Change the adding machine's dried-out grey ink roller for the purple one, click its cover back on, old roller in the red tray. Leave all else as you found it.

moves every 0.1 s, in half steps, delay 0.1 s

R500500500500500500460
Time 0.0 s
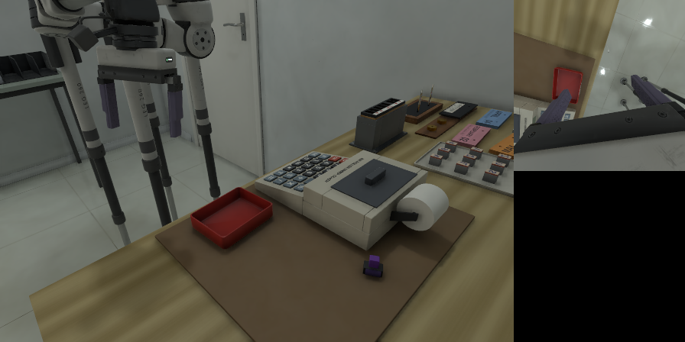C530 R452549376490599487405495531110e392507445

R517502499497494501460
R547504497494486501460
R579508496490476501500
R601510494486470500500e541496467
R613510495483466501467
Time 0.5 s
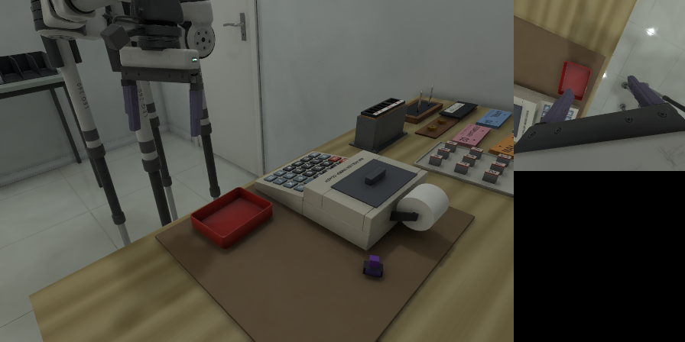C530 R463551375492598481402495519092e396507441

R618510495483464501500
R618510495482464498500e551510462
R618510495483464496500e553504465
R618510495484464495500e555508467
R619512496484466495500e558514466
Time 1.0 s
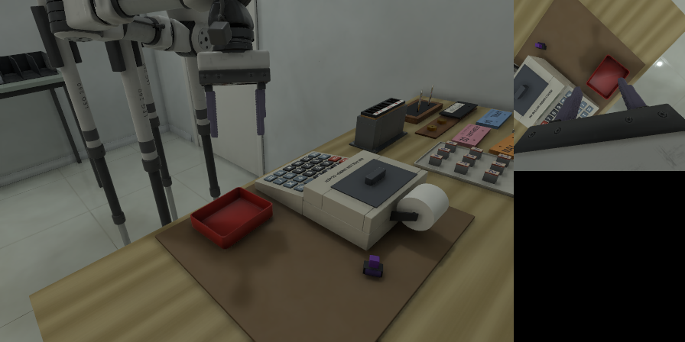C530 R494553374501594465401496487066e409508431

R619514496483466494500e558516469
R619514496484464492500e559516471
R619514496485464490500
R619514496485464490500
R618518498487466491500
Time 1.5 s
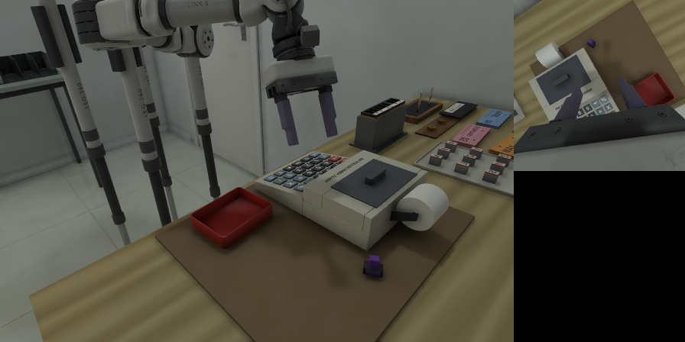C530 R526557373520587456410499457066e425512423

R617524500488466490500e561530480
R601528499489470491500e550530485
R575530498491476492500e535530490
R543524499494486494500e518524495
R517512499498494496500e506508499
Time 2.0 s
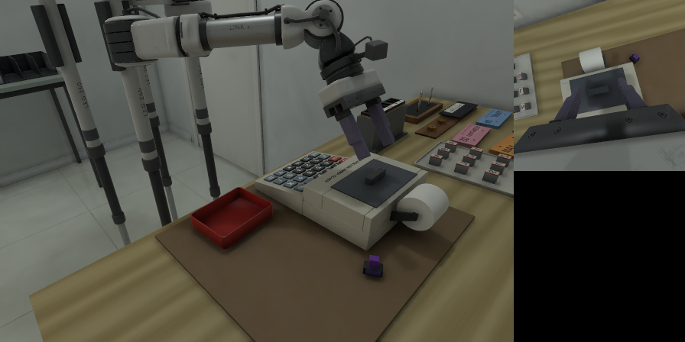C530 R551563373538581455424499435066e440520418

Re500502500
hold
hold
hold
R503524502
R505548503
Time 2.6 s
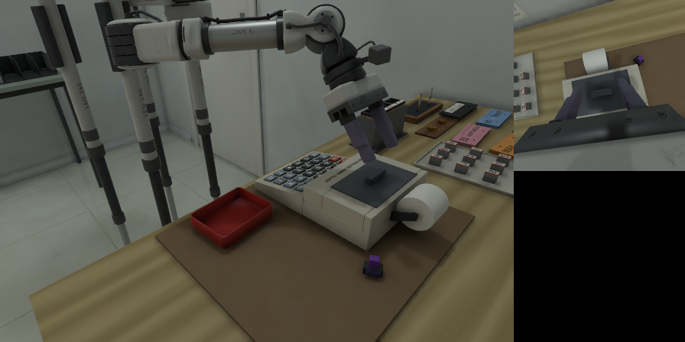C530 R552564373539580455425500434066e441521418

R505558503
R502550501500500500460
R500534500500500500460
R500516500500500500460
R500504500500500500460
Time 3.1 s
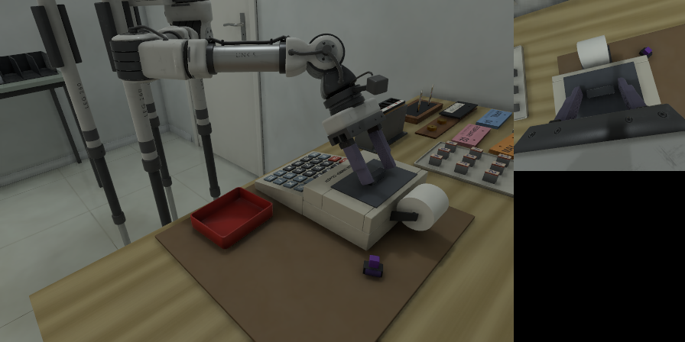C530 R553576373539580455425500434060e441528417

R500500500500500500460
R500500500500500500490
R500500500500500500490
R500500500500500500490
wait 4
R500494500
R500486500
R500476500
R499472502
R500484500
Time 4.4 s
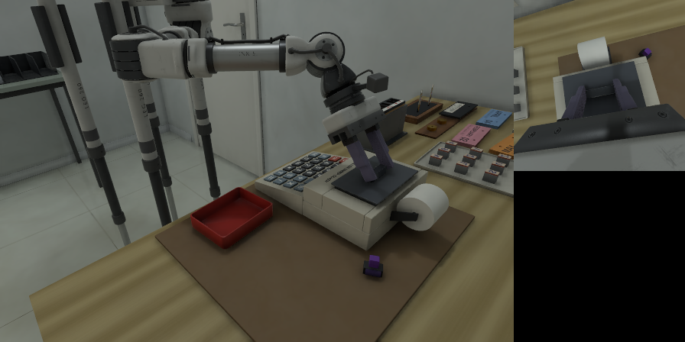C530 R553574373539580455425500434049e441527417

hold
hold
hold
R490482493e489488502
R476468482e478480505
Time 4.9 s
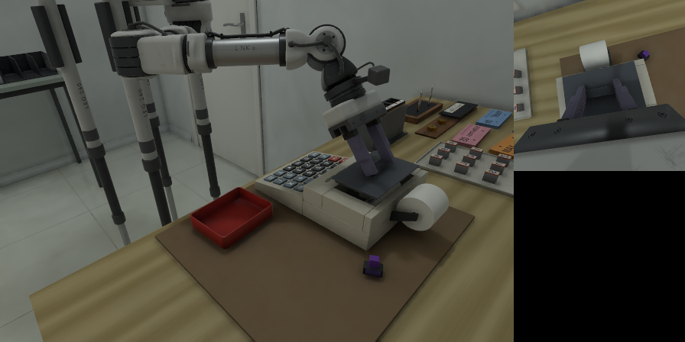C530 R553572373539581455425500434049e441526418

R452470464e461482508
R430484450
R416492438
R413496436
R414502437
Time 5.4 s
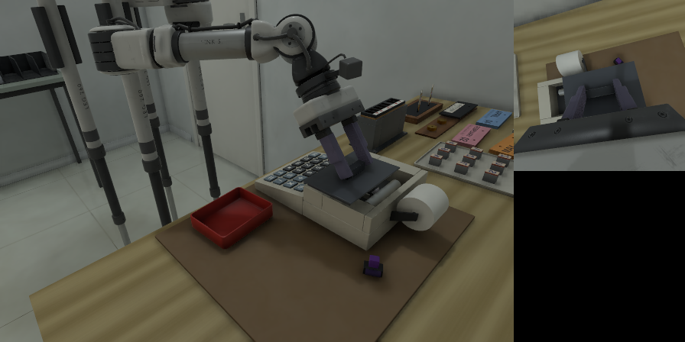C530 R537566361539580455425500434049e431523420

R416512438e452514515
R421534442e461522513
R428554449e465534510
R448576462e474546511
R466588476e486548507
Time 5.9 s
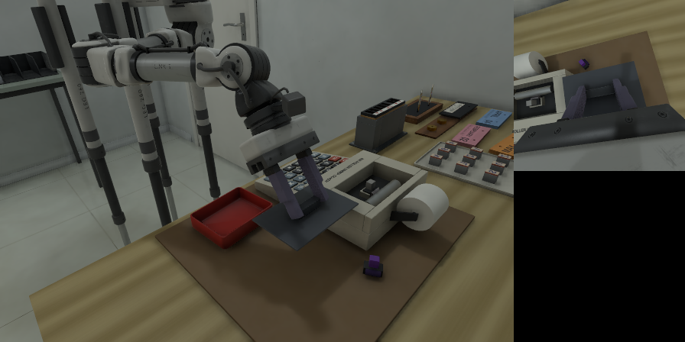C530 R516574346539580455425500434049e419529423

R482588488e495544504
R493572496e498536503
R498544499e502522501
R500524500e502514501
R500508500e499504502
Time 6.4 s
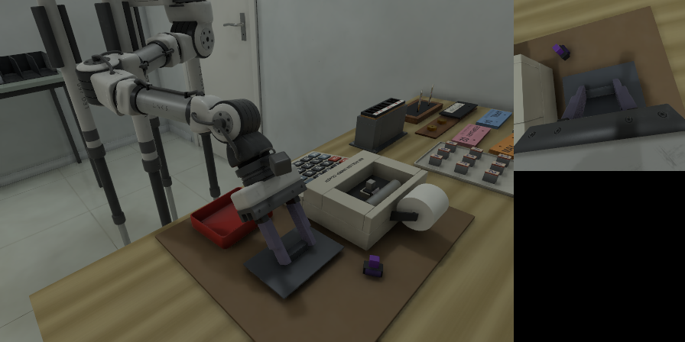C530 R513592344539580455425500434049e418540424

hold
hold
R500504500502500501517
hold
hold
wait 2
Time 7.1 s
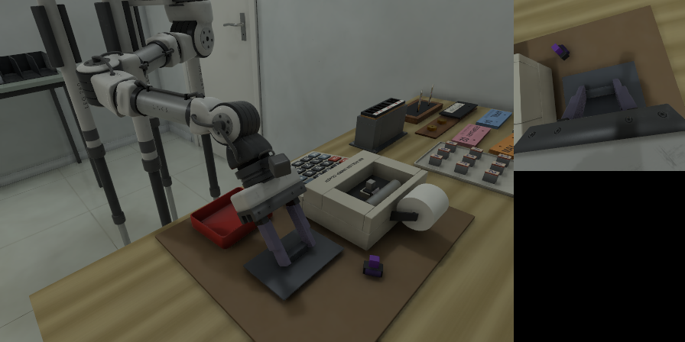C530 R513593344539580455425500434054e418540425

hold
R500494500
R500476500
R503454502500500500467
R514432511
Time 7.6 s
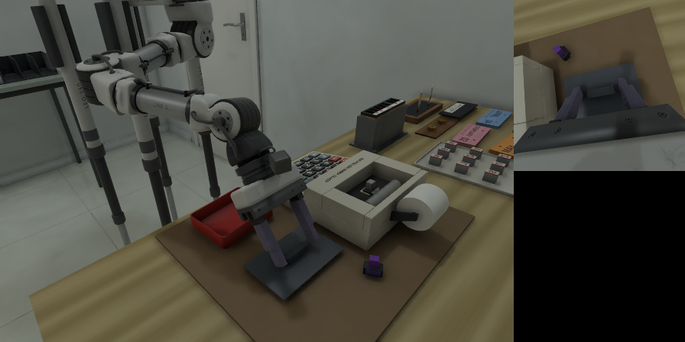C530 R513590344539580455425500434066e418539424

R528424523e505458496
R547434538e515456491
R564454549e523466491
R575472558e535480487
R578482560e536484488
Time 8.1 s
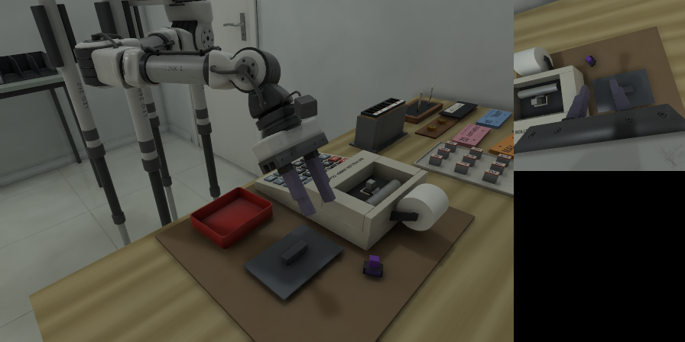C530 R524574353539580455425500434033e421530423

R578492560e545488486
R578492560e546488487
R578494560e548490488
R573498557e553492489
R559506545
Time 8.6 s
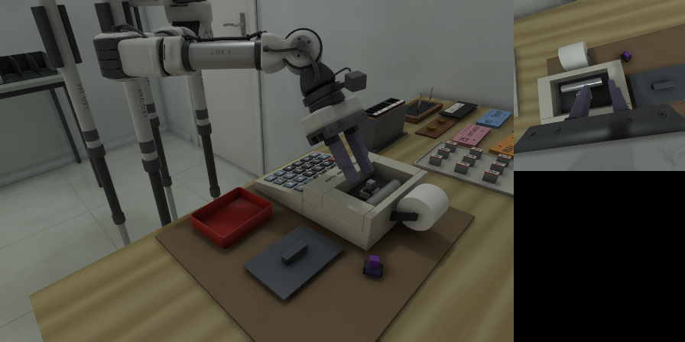C530 R545572369539580455425500434033e433526419

R540510531
R520510517
hold
hold
hold
R500516500498500499500
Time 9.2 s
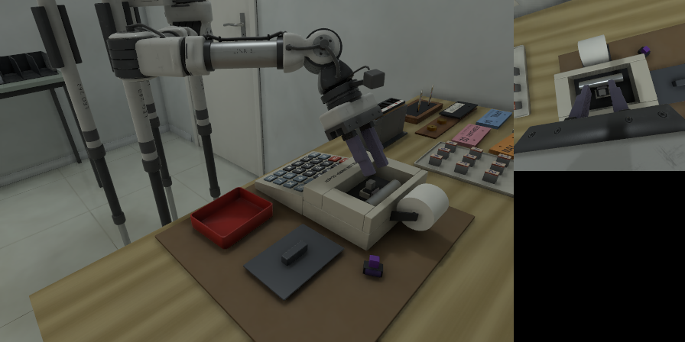C530 R552574375539581455425500434033e440526418

R500530500
R500536500
R500532500500498500467
R500522500
R498512499
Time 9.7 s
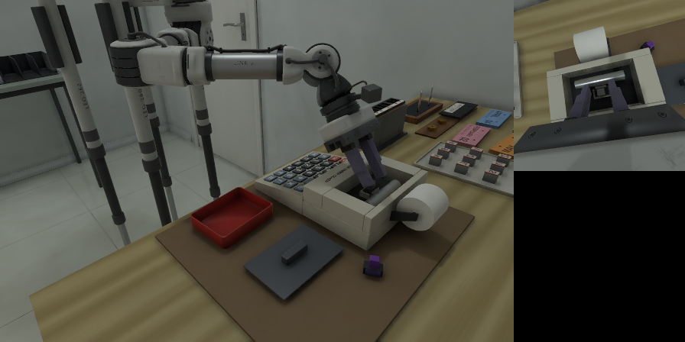C530 R552580375539580455425500434033e440530418

hold
R500502500
hold
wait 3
R500494500
R500486500
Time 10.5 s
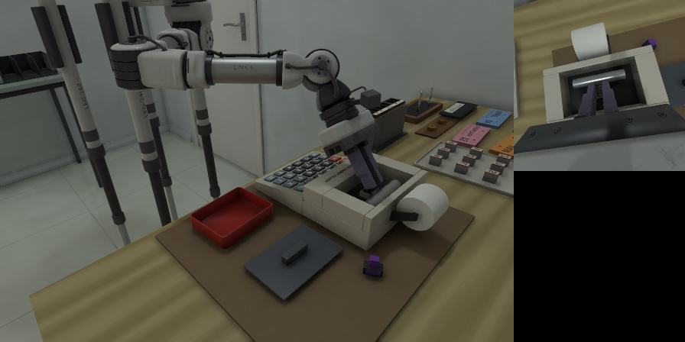C530 R552582375539580455425500434013e440531418

R500474500
R500470500
R500480500
hold
hold
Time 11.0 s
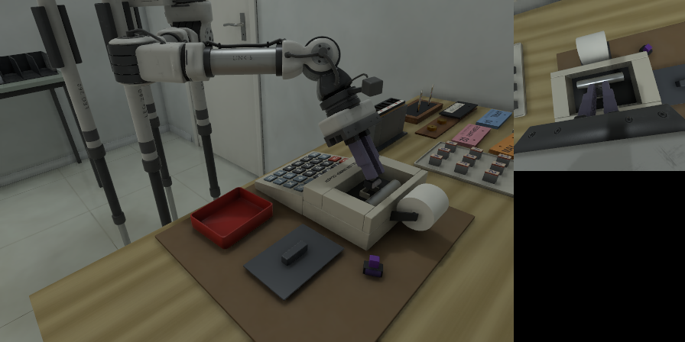C530 R552576375539580455425500434013e440529418

hold
R488482500500504500500
R471466498500510500500e478474505
R436464496500518500500e453474510
R408476495501524498500e430482516
R389490495501526498500e418488523
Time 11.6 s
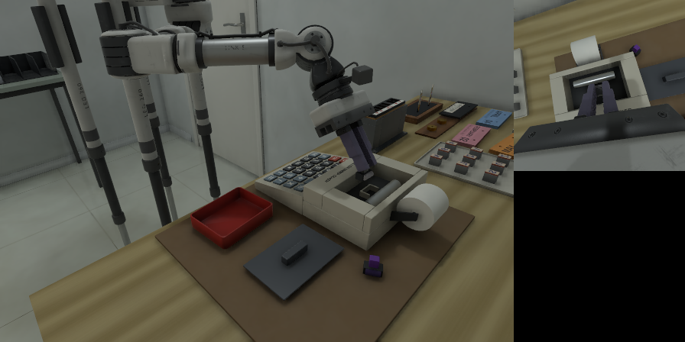C530 R545571374536580452421500439013e435525419

R386498495500526500500e418492528
R386504495501528503500e424498529
R386506495502528501500e426498533
R386512495500528500500e426500538
R386516495500528500500e428500541
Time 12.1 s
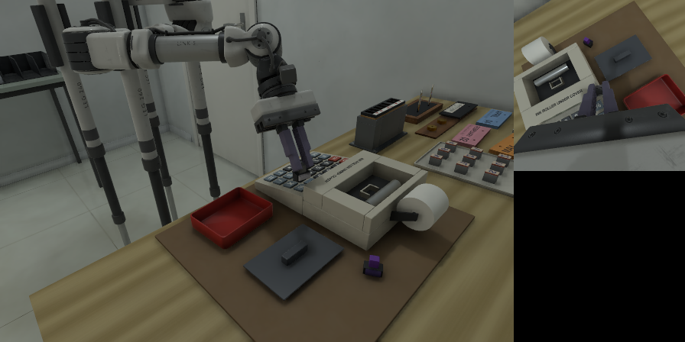C530 R516570373524580445408500460013e413523426

R390524498500528500500
R397532498500526500500
R423540498502520501500
R453542498502514501500
R481528500
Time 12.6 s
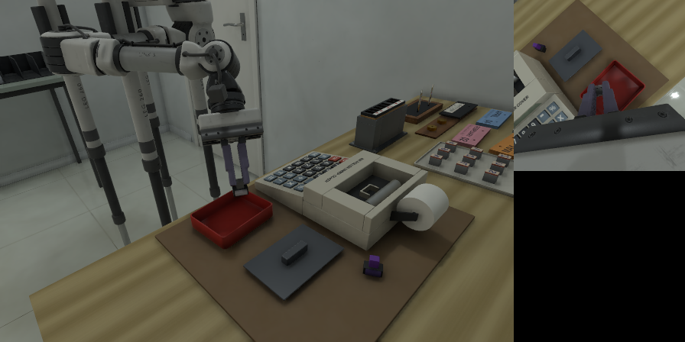C530 R489578372511580441402501482013e397526437

hold
R498500499
hold
R500500500
hold
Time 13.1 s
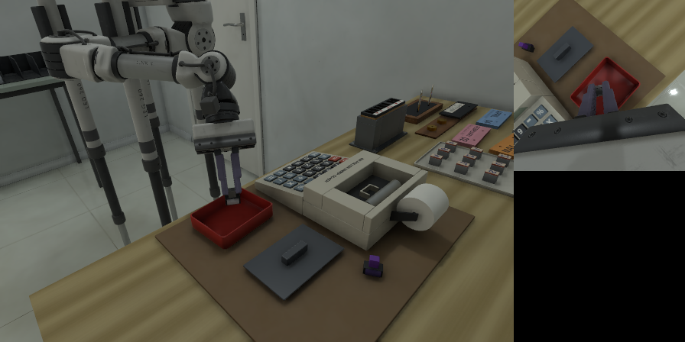C530 R486581372509580441401500485013e395528438

R500510500
R500526500500502500500
R500536500
R502536501
R500530500
R500524500
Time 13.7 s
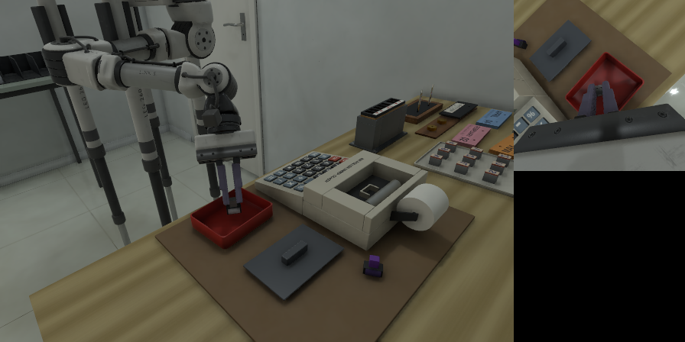C530 R486587372509580441401500486013e396532437

R500514500
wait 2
R500500500
hold
R500500500499500502520
hold
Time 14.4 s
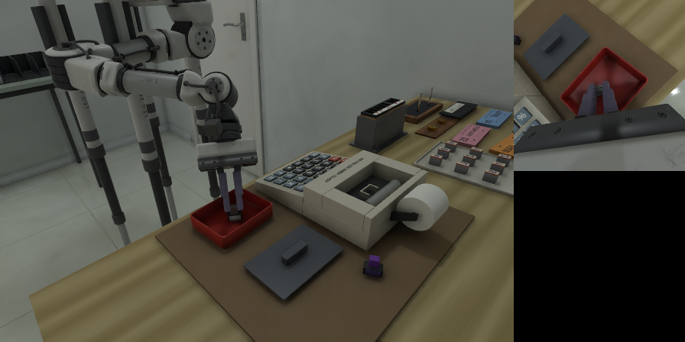C530 R486591372509580441401500486013e396534437

hold
hold
hold
hold
R500486500
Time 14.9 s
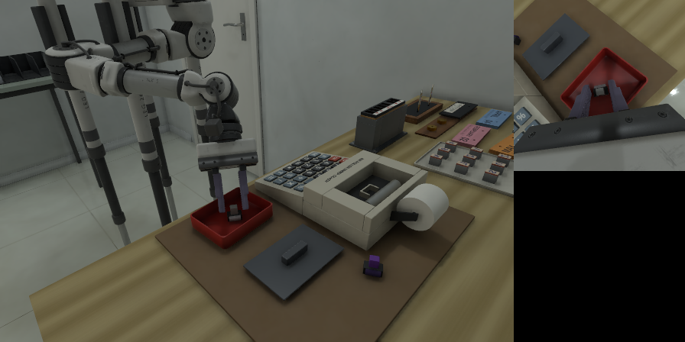C530 R486591372508580441401500486033e396533437

R500460500
R500440500
R500436500
R498436499
R500436500
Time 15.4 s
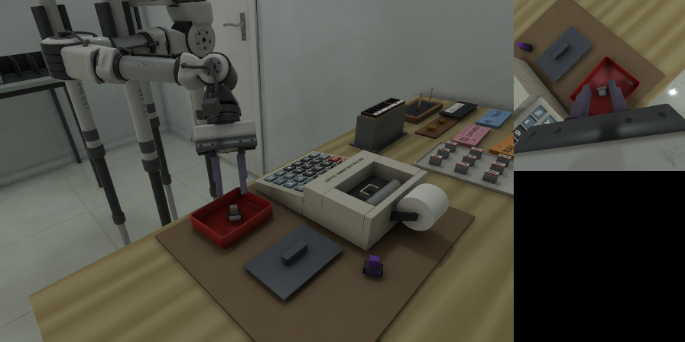C530 R486580372508580441401500486033e396528437

R500448500e498470503
R500474500e502480501
hold
hold
R500502500
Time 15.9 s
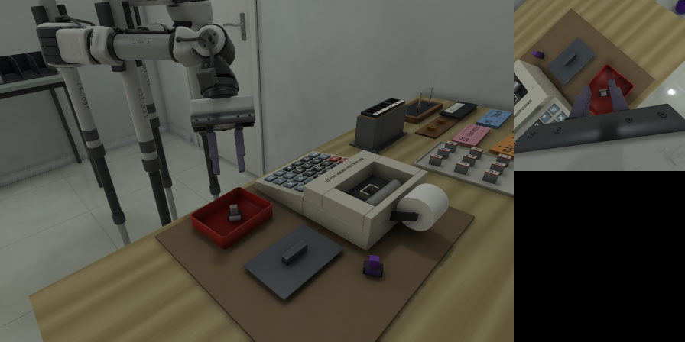C530 R486570372508580441401500486033e396522438

hold
B503497500
B510490500
B519482500
B523477500
B521479500
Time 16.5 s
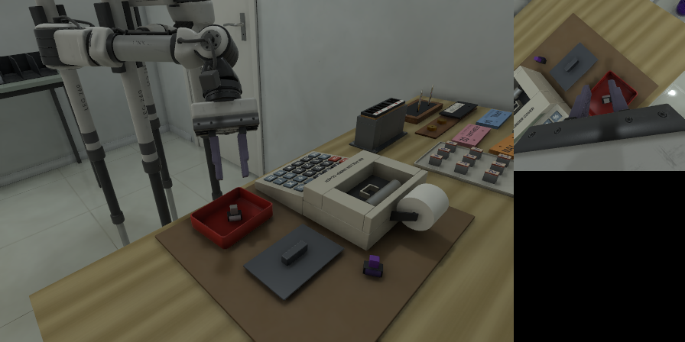C530 R488570366508580441401500486033e398522433

B512488500
hold
hold
hold
hold
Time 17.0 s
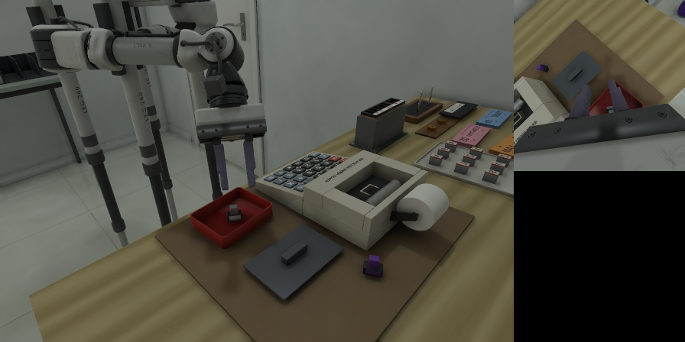C530 R490570360508580441401500486033e400522425

hold
hold
R523506491504506500500
R547512478509514501500
R572518466515520503500
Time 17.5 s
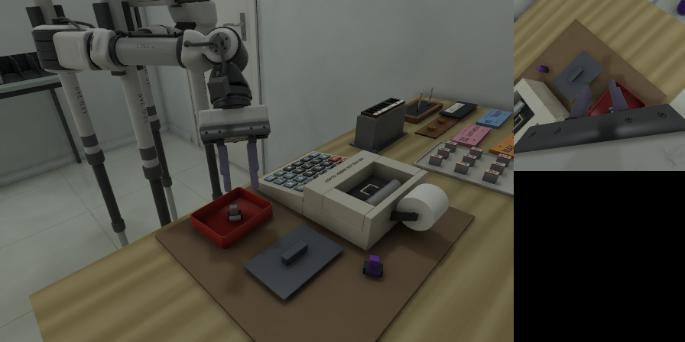C530 R493571358506581442401500489033e402522424

R585520460519524500500
R594522458519524500500
R594522458517524499500e630508451
R594522458518526498500e629508462
R594522458518526498500
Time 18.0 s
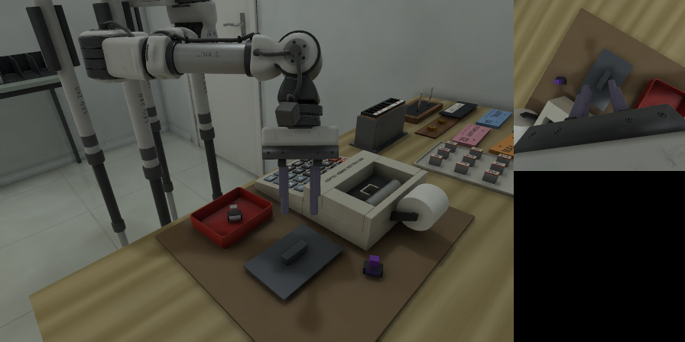C530 R516576348495590456401500510033e432524408

R591526459517526496500
R590530460517524496500
R571530467512520496500
R551528476509514497500
R526516486
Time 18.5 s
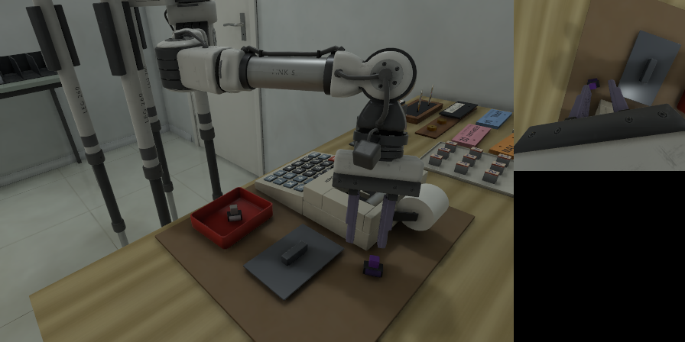C530 R538584338490596472405499531033e466529405

hold
R498500499498500499500
hold
R500502500
R501516498500498500500
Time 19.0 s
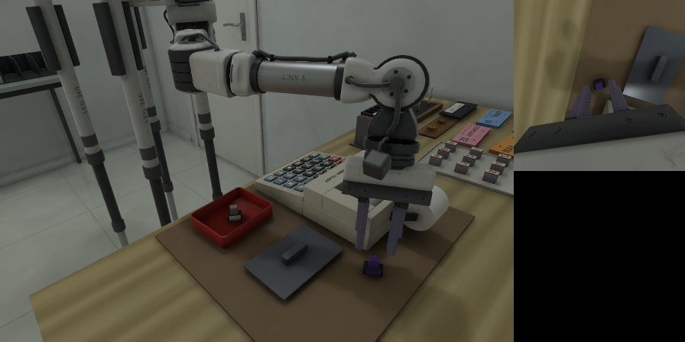C530 R540585337491596473406500533033e472531405

R504528498500496500500
R504534498500496500500e502508501
R503528499500498500467e499506502
R500518500
R500510500
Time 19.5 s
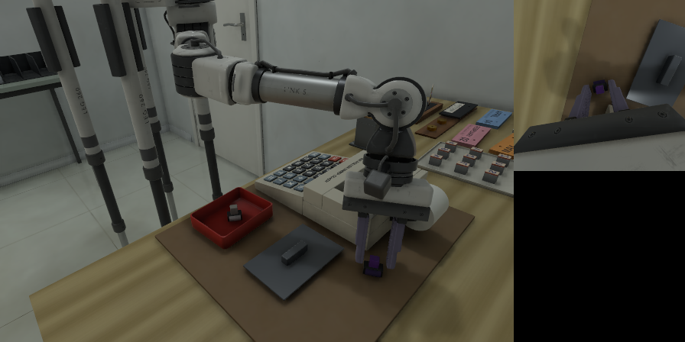C530 R541592337491596473405500531033e472533405

R500504500
hold
hold
hold
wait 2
R500476500500494500500
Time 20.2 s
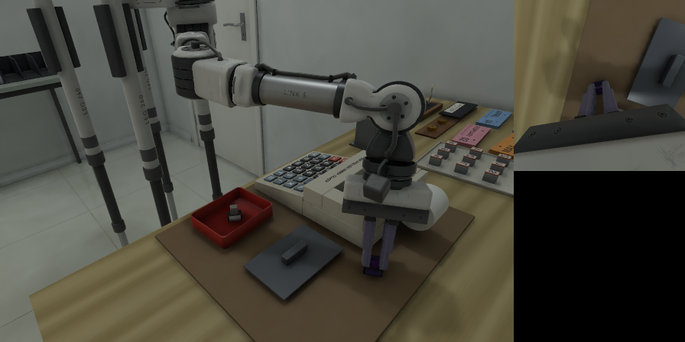C530 R541593337491596473405500531013e472534405

R501448503500486500500
R504422512501476498500
R507412526501468498500
R514416545500458500500e461458498
R518430564500450500500e452460500
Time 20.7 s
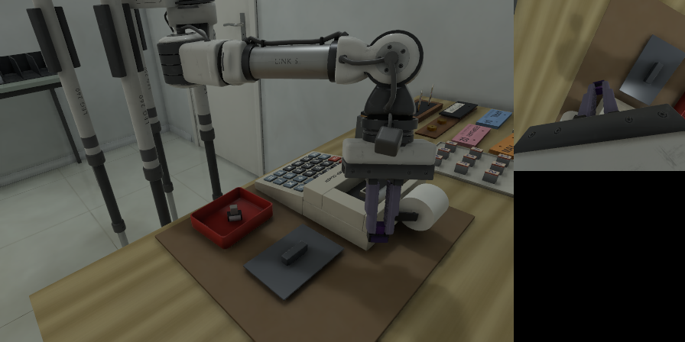C530 R542576341497596472401501511013e468528405

R520454575500446500500
R521476582502444501500
R523494586502444501500
R524504587500444500500e469508499
R523520582501446498500e474510500
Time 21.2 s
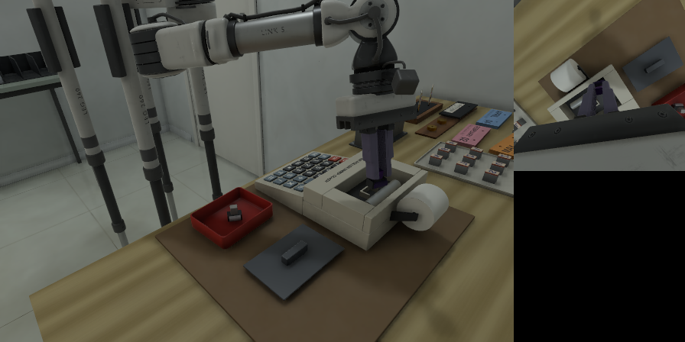C530 R548567362511596473407500462013e456523405

R520532572503452499500e481518500
R513542549503466499500
R508544524500480500500
R502530508500490500500
hold
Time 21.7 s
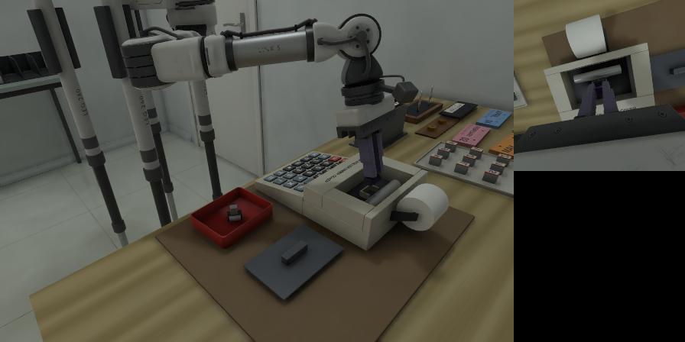C530 R551577375519596478424500435013e452528404

hold
hold
R501510498
R503518499e506502499
R503522499
R500522500
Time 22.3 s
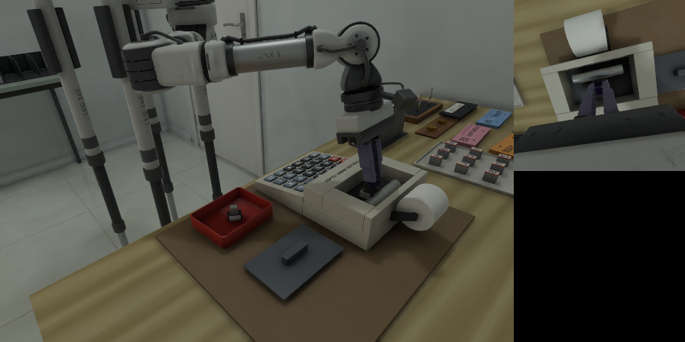C530 R552579375519596479425500434013e452529404

R498524499
R500520500
R500512500
hold
hold
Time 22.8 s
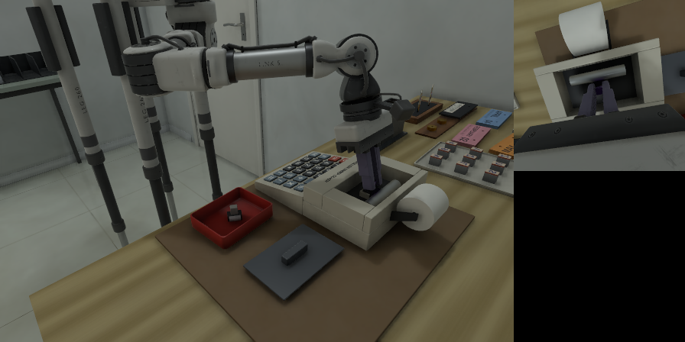C530 R552583375519596478425500434013e451531404

R500520500
R500526500
R500532500
R500534500
R500536500
R500532500
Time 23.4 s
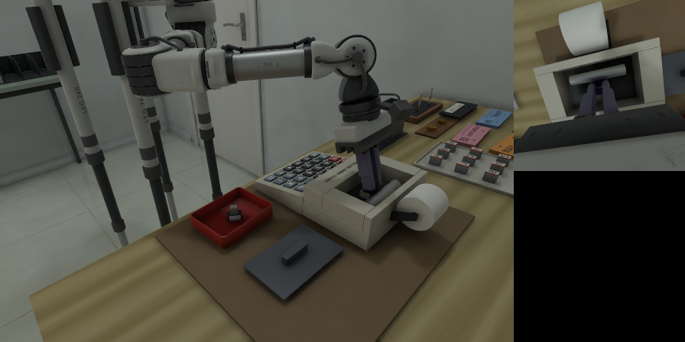C530 R552583375520595477425500434013e451532404

R500522500
R500512500
R500504500
R500498500
hold
hold
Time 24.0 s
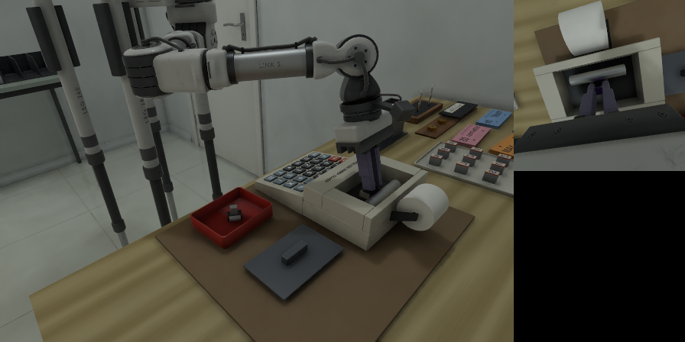C530 R552583375519596478425500434013e451531404

R498496499502502501513
hold
hold
R500496500500500500500
R500498500
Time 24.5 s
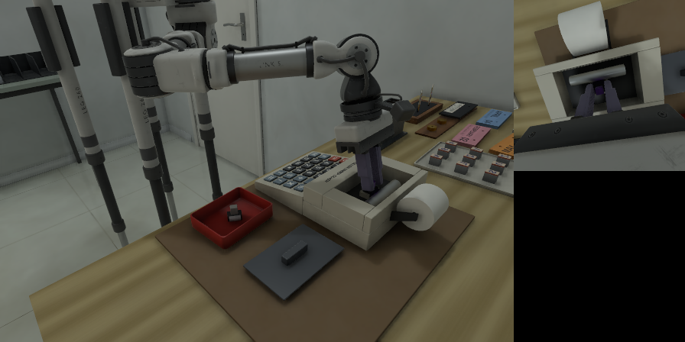C530 R551582375519596479425500434025e451531404

hold
R498490499
R497470498498500499500
R479458484495500497540e472474503
R453464462491500492500e444480506
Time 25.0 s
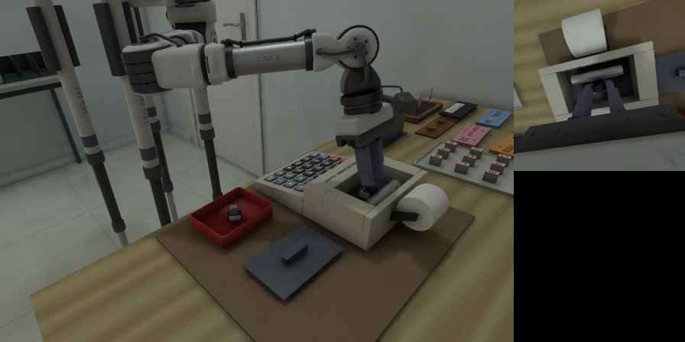C530 R551578375519596478425500434026e451530404

R430476443486500489500
R416490434485500486500
R412500429484500485500
R411508428483500486500e407528530
R411518431483500486500e417530532
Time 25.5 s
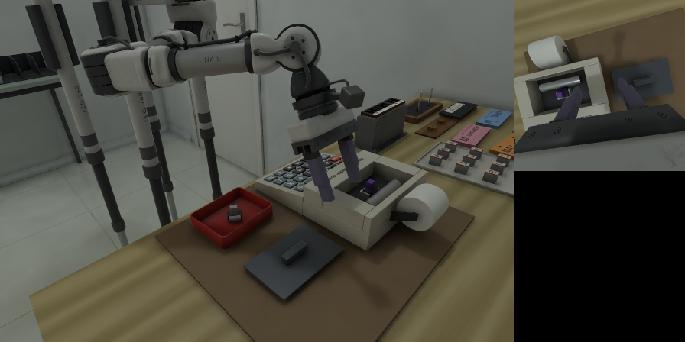C530 R531574359530589466425500434066e431531408

R415530433484500485500e425540535
R432540447487500487500
R456548465489500491500
R480542483493500496500
R493522493
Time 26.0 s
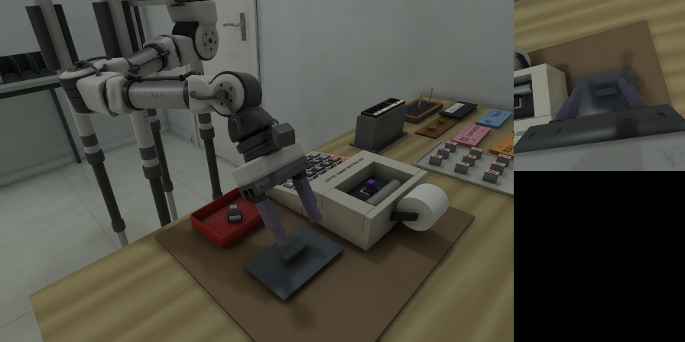C530 R514584345539581456425500434066e413541416

R498504499
hold
hold
R498516499
R497530498
R497536498
